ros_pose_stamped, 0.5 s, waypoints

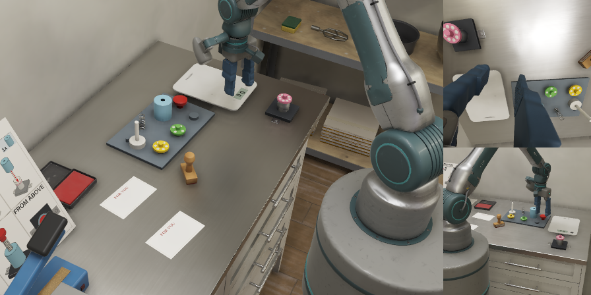R 598 -47 1042, -1 0 -100, 0 100 0, 51. Camera -330 865 1965, 54 -52 -66, -65 -76 7
pose: {position: {x: 0.5984, y: -0.0473, z: 1.0415}, orientation: {x: -0.001, y: -1.000, z: 0.002, w: 0.005}}
gripper: {position: 0.0514}

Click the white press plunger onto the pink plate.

pose: {position: {x: 0.6518, y: 0.1401, z: 1.0474}, orientation: {x: 0.000, y: -1.000, z: -0.001, w: 0.005}}
